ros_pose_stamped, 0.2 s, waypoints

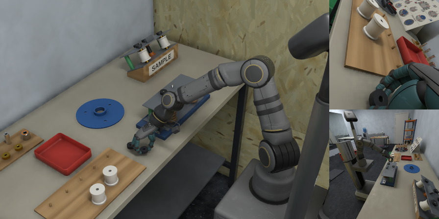R 504 118 24, 3 2 -100, 62 78 3, 22, tips 13 22 104, 21 57 105, 5 57 105. Base. Camera -183 925 1012, 47 -64 -61, -82 -58 -2
pose: {position: {x: 0.5040, y: 0.1178, z: 0.0235}, orientation: {x: 0.331, y: 0.943, z: 0.013, w: 0.013}}
gripper: {position: 0.0222}
thumb: {thumb_x: 0.0130, thumb_y: 0.0225, thumb_z: 0.1043}
index: {index_x: 0.0208, index_y: 0.0572, index_z: 0.1048}
middle: {middle_x: 0.0055, middle_y: 0.0574, middle_z: 0.1050}
base: {forward: 0.0000, left: 0.0000, turn_left: 0.000}

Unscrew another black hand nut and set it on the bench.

pose: {position: {x: 0.5037, y: 0.1189, z: 0.0131}, orientation: {x: 0.329, y: 0.944, z: 0.012, w: 0.013}}
gripper: {position: 0.0262}
thumb: {thumb_x: 0.0132, thumb_y: 0.0200, thumb_z: 0.1042}
index: {index_x: 0.0206, index_y: 0.0599, index_z: 0.1048}
middle: {middle_x: 0.0055, middle_y: 0.0601, middle_z: 0.1052}
base: {forward: 0.0000, left: 0.0002, turn_left: 0.000}
